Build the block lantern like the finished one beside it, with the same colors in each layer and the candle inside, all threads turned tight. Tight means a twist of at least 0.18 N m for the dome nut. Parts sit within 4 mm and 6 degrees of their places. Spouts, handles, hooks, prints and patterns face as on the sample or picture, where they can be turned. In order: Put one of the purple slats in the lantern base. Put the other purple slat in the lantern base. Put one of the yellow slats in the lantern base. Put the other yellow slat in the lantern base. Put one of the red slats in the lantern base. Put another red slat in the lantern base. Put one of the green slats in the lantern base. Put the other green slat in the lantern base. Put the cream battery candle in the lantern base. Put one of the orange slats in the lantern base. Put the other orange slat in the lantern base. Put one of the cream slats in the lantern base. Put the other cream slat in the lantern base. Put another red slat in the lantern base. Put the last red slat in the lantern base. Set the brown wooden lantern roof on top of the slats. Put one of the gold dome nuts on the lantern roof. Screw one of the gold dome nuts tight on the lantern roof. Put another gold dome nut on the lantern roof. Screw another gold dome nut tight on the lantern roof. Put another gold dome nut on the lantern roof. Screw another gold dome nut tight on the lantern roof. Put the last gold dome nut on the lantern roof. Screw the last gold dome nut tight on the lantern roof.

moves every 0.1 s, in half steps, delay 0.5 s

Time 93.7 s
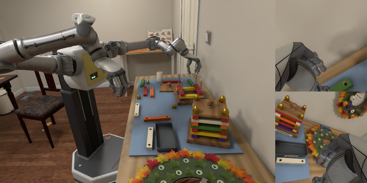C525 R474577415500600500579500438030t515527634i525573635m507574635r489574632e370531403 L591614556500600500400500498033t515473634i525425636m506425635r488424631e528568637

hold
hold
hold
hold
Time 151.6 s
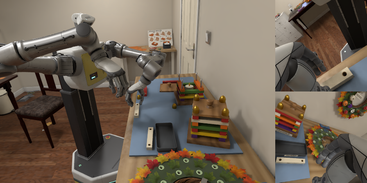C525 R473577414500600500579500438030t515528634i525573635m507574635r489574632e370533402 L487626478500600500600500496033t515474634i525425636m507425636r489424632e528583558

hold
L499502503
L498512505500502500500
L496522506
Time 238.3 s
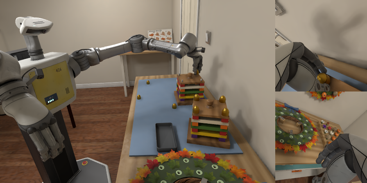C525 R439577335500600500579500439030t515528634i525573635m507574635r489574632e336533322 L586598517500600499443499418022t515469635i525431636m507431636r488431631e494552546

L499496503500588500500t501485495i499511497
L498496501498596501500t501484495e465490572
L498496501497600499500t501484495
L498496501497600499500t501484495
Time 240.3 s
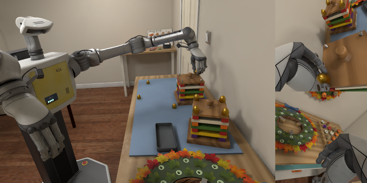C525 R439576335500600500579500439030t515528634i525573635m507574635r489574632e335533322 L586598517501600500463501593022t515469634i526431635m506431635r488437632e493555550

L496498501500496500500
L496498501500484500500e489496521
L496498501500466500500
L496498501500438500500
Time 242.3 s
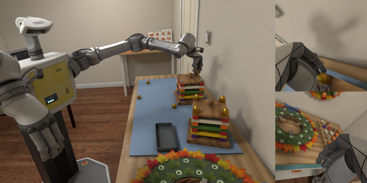C525 R439577335500600500579500439030t515528634i525573635m507574635r489574632e336533322 L586599517500600498439499420023t515469634i525430635m506431635r488430632e494550547

L499496503500584500500t500491497i499506498
L499496503500596500500t500489496m500503499
L498496501498598501500t500487496i499507498e463492569
L496496501498598501500t500487496
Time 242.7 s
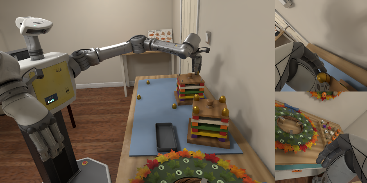C525 R439577335500600500579500439030t515528634i525573635m507574635r489574632e335533322 L586599517500600500448500414020t516466633i525431635m506430635r488434632e495551545

L498496501497598499500t500486496i499507498m500504499r500501500
L498496501497600499500t500487496m500505499
L498496501497600499500t500487496
L498496501497598499500t500487496r500501500
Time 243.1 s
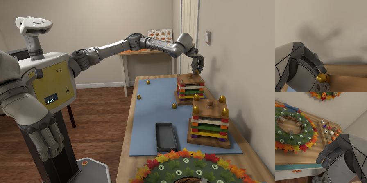C525 R438576335500600500579500439030t515528634i525573635m507574635r489574632e335533322 L586599517499600501409500460019t516466633i524432635m506430634r488434632e487549561

L498496501498598501500t500486496
L500496500500590500500t500486496
L499494498497576499500t500488497
L497496497497554499500t500494498i500503499m500502499
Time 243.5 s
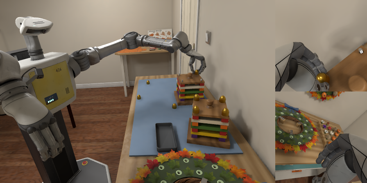C525 R438576335500600500579500439030t515528634i525573635m507574635r489574632e336533322 L585599517499600501402499522019t516466633i524432635m506430635r488434632e483549567

L497496497500530500500t500499500i500499500m500499500
L497496497500514500500t500500499r500499500
Li500499500m500499500r500498500
Lt500500499i500499500m500498500r500498500
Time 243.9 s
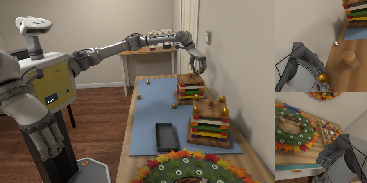C525 R439576335500600500579500439030t515528634i525573635m507574635r489574632e336533322 L586599518500600501445499584019t516467633i524432635m506431635r489435632e490554556

Lt500501500i500497500m500497500r500497500
Lt499504500i500495500m500495500r500494500
Lt499505500i500495500m500496500r500492500
Lt499505501i500496501r500492500
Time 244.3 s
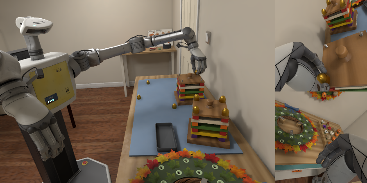C525 R439576335500600500579500439030t515528634i525573635m507574635r489574632e336533322 L586599517500600500463500593022t515469633i524431635m506430635r488435632e493555550

L496496501500496500500t500502501m500498501
L496496501500482500500m500499500e492490520
L496498501500462500500
L497498503502432499500
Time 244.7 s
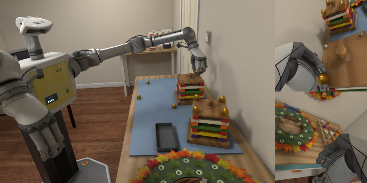C525 R439576335500600500579500439030t515528634i525573635m507574635r489574632e335533322 L586598517500600500463500593030t515472633i524427635m506426635r488429632e493555550

L496498501500410500500
L495498498497404499500
L497498497499402498500
L499498496499398498500
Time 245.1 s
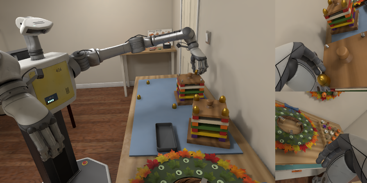C525 R439577335500600500579500439030t515528634i525573635m507574635r489574632e335533322 L586598517500600500458500591036t514475634i524424636m506423635r488423632e492554553

L499498498499394498500
L499496498501392497500e529498451
L498496501503390497500t500499500i500502500r500501500
L498496501504388499500t501495500i500505500m500504500r500505500
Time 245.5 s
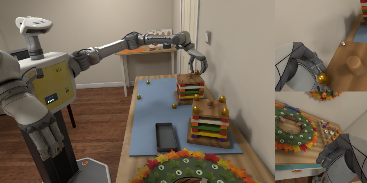C525 R438576335500600500579500439030t515528634i525573635m507574635r489574632e335533322 L586599518499600500414499552035t514475634i524424636m506423635r488423632e484549566

L498498501502388499500t501492500i500506500m500507500r500508500e550514391
L497496499502406499500i500506499m500510500r500506500
L497494499503428501500i500506500m500504500r500506500
L496496501503456501500t500501500i500505500m500504500r500504500
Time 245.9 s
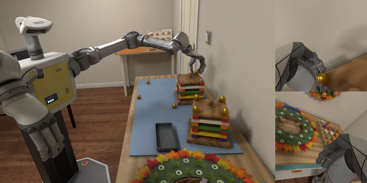C525 R439576335500600500579500439030t515528634i525573635m507574635r489574632e336533322 L586599517499600499406499467035t514475634i524424636m506423635r488423632e488548559

Lt500495498i500502499m500501499r500505500
L494498502502510499500t501488497i499504498m500504499
L496498499500536500500t502482495i499507497m500505498
L496498501500562500500t501484496e478488563
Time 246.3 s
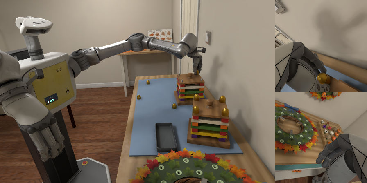C525 R439577335500600500579500439030t515528634i525573635m507574635r489574632e336533322 L586599517501600499447499415023t515469634i524430635m506431635r488430632e494549544

L497498503500586500500t501485495i499510497m500507497r500501500
L497498503500600500500t501485495
L498496501500604500500t501485495
L498496501498604501500t501485496e464494564
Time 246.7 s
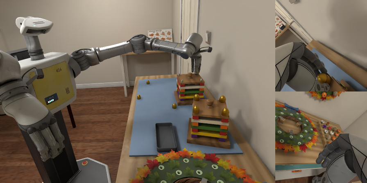C525 R439577335500600500579500439030t515528634i525573635m507574635r489574632e335533322 L586599517500600500461500408020t516468634i525432635m506431635r488436632e496551539

L498498501498604501500t501485496
L497496499497602499500t501485496
L497496499497600499500t501485496
L498496501497596499500t501485496
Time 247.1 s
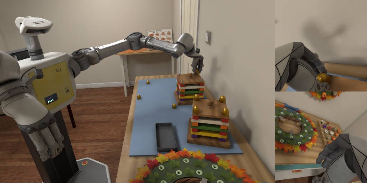C525 R438576335500600500579500439030t515528634i525573635m507574635r489574632e335533322 L586599517500600501412500453019t516466634i525432635m507431635r489437632e488548559

L498496501497594499500t501485495
L497496499500590500500t501484495
L497496499500578500500t501484495
L497496499498562501500t500491498i499504499m500504499
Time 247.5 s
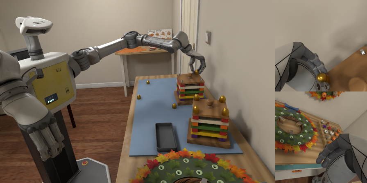C525 R439576335500600500579500439030t515528634i525573635m507574635r489574632e336533322 L586599517499600501404499527019t516466634i525433635m507431635r489437632e483548567

L497496497498538501500t500499500i500501500m500501500
L495496498500518500500t500501500i500499500m500499500r500499500
hold
Li500498500m500498500r500498500
